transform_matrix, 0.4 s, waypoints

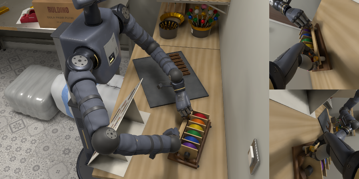R 479 -179 75, 35 27 -90, -61 79 0, 13, tips 15 26 125, 15 65 125, 6 43 73, -10 40 66, -21 39 60. L 499 20 75, 43 6 -90, -16 99 -1, 10, tips 15 -30 125, 15 -67 126, 6 -44 74, -9 -40 65, -21 -39 60. Base. Camera 569 -931 1170, -25 67 -69, 95 31 -4
right matrix: -0.711 -0.610 0.350 0.479 -0.547 0.793 0.269 -0.179 -0.441 -0.001 -0.897 0.075; gripper: 0.013; thumb: 0.015 0.026 0.125; index: 0.015 0.065 0.125; middle: 0.006 0.043 0.073; ring: -0.010 0.040 0.066; little: -0.021 0.039 0.060
left matrix: -0.890 -0.160 0.427 0.499 -0.147 0.987 0.063 0.020 -0.432 -0.007 -0.902 0.075; gripper: 0.010; thumb: 0.015 -0.030 0.125; index: 0.015 -0.067 0.126; middle: 0.006 -0.044 0.074; ring: -0.009 -0.040 0.065; little: -0.021 -0.039 0.060
base: 0.000 0.000 0.000

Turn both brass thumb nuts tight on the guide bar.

right matrix: -0.800 -0.452 0.395 0.479 -0.405 0.892 0.199 -0.179 -0.442 -0.001 -0.897 0.075; gripper: 0.000; thumb: 0.017 0.049 0.117; index: 0.019 0.043 0.117; middle: 0.006 0.043 0.070; ring: -0.010 0.040 0.062; little: -0.020 0.039 0.056
left matrix: -0.899 0.061 0.434 0.500 0.055 0.998 -0.028 0.021 -0.435 -0.001 -0.900 0.075; gripper: 0.000; thumb: 0.018 -0.051 0.117; index: 0.019 -0.044 0.118; middle: 0.006 -0.044 0.070; ring: -0.009 -0.040 0.062; little: -0.021 -0.039 0.057
